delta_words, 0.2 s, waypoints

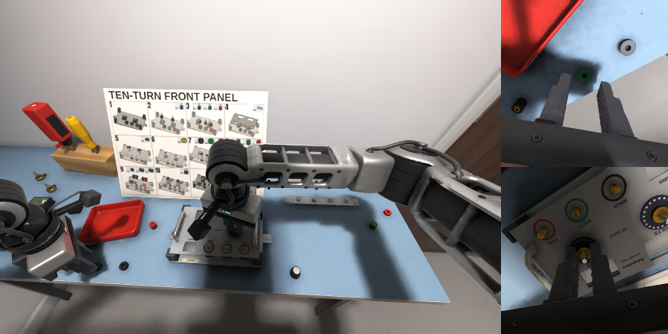R -36 417 209, 0 100 0, -94 0 34, 14. L -349 430 140, 0 100 0, 68 0 -74, 31. Base. Head 0 46. Camera 473, 0 72 70, 100 0 0

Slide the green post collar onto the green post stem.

R down 1 cw 30 close 5 L right 0 B500500500
